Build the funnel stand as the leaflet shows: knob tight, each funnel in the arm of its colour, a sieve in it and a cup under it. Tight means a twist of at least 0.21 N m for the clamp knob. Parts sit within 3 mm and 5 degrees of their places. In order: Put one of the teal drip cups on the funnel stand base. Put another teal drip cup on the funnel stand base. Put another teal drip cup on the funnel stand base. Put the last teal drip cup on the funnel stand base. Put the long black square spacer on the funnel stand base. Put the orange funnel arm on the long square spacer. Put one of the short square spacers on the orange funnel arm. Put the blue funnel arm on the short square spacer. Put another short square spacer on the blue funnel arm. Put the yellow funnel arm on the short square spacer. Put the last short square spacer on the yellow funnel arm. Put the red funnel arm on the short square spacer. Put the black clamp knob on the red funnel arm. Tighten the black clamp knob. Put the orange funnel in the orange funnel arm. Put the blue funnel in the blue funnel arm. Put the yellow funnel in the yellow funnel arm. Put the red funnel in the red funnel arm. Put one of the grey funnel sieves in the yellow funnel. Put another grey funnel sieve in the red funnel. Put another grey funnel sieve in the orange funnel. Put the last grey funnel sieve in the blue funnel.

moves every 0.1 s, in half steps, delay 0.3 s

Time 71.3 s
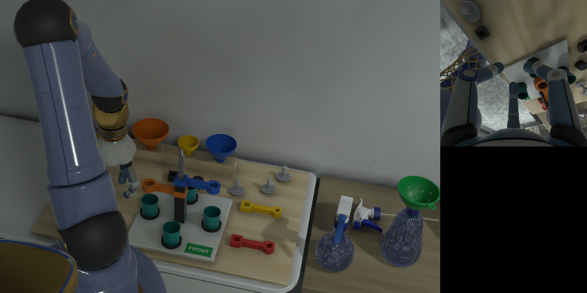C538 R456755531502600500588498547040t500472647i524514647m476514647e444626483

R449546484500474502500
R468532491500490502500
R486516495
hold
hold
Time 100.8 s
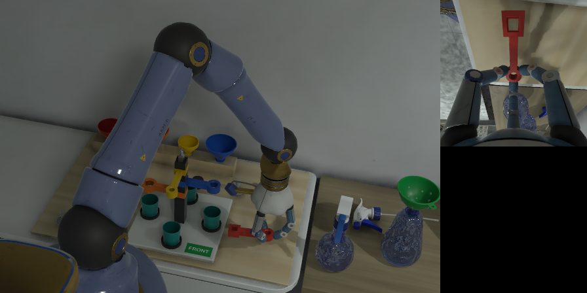C538 R544762518500600501555499583020t500482645i516509646m484509645e494639496

R430396553498412502500
R422400559500408500500
R420406563500410500500
R415414565498414502500
R413420567498422502500
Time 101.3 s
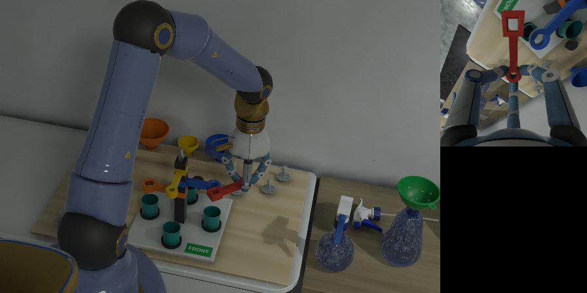C538 R529736530500600500493500600020t500482645i516509646m484509645e482627486

R411438567500436502500
R415458565500452500500
R434488550500472500500
R457508532500488502500
R481512515
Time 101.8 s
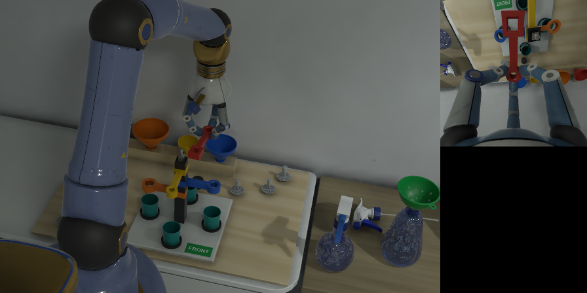C538 R505716548501600500430500571020t500482645i516509646m484509645e474622480

hold
R500500500
hold
R500500500
R500510502498502500500
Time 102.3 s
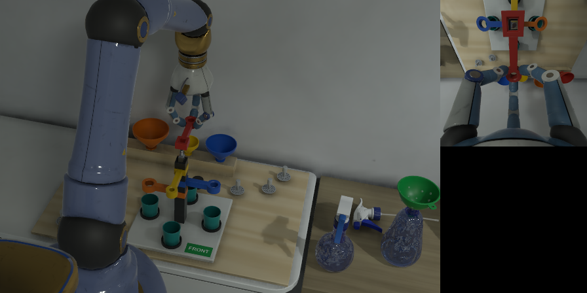C538 R500717553500600500426500567020t500482645i516509646m484509645e473623483

R500520502496502498500
R500526502
R498526500
R500526500502500500500
R500526498504500500500
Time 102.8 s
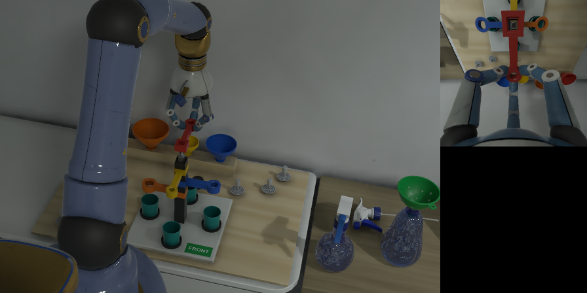C538 R500721553501600498427502568020t500482645i516509646m484509645e473625485

R500522498508500498500
R500516498508500498500
R498510500
R500504500
hold
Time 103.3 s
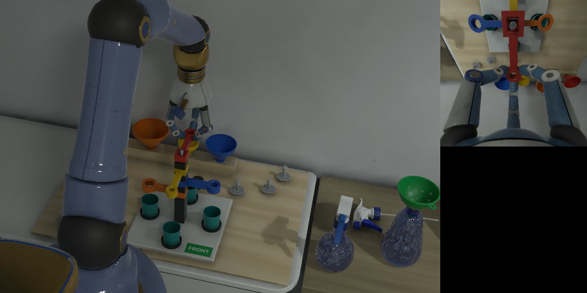C538 R500727553501600502427499568020t500482645i516509646m484509645e473625485

hold
R500502500t500514494i481488489m518490490
Rt500505498i493496497m507496497
Rt500499500i501500500m499500500
R500498500i501501500m499501500
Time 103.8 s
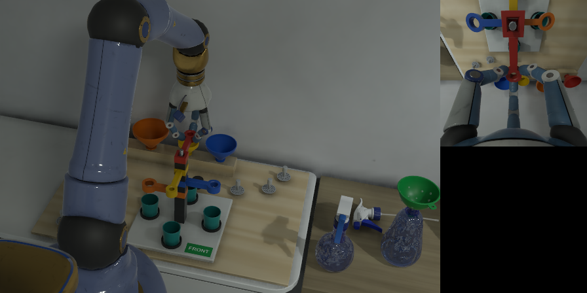C538 R500727553501600503427499568021t500482645i516509646m484509645e473625485

R500496500t500499500i501501500
R500494500t500498500i501501500m499501500
R498480500502502500500t500495500i504502500m496502500
R490464502502506500500t500494500i505503500m495503500e485492485
R468446509500520500500
